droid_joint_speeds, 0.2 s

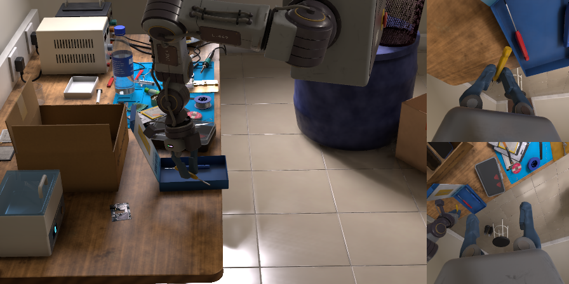R joints 146 4 30 99 29 -48 1, 407 -121 1080, 0 0 -100, 0 -100 0, 72. L joints 102 10 35 103 43 -13 -30, 302 160 824, -20 10 -97, -44 -90 0, 8. Torso joints 527. Base. Camera -182 1458 1689, 27 -83 -50, -95 -30 -2

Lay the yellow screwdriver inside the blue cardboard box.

[0.01, 0.00, 0.00, 0.00, 0.00, -0.01, 0.00, 0.00, -0.13, 0.00, 0.23, -0.24, 0.07, -0.13, 0.57, 0.99, -0.002, 0.000, 0.000, 0.00]
